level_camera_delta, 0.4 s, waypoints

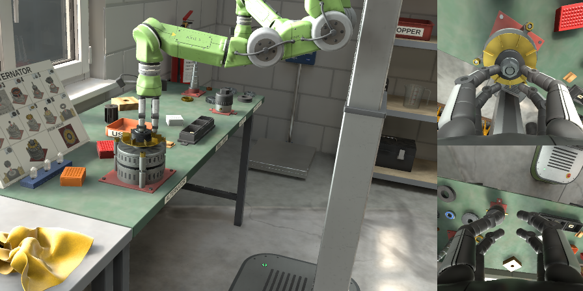R 118 372 1955, 0 100 0, -9 0 -100, 23, tips 18 -19 146, 18 20 147, -18 19 146, -18 -19 147. L -168 450 1305, 0 100 0, -16 0 99, 32, tips 18 24 146, 18 -24 146, -18 -24 147, -18 24 147. Base. Camera 614, 3 36 93, 100 -8 0

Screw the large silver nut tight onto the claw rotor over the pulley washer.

R500500500500500500501t500500500i500500500m500499500r500500500 L500500500500500500486t500493500i500508500m500508500r500492500 B500500500
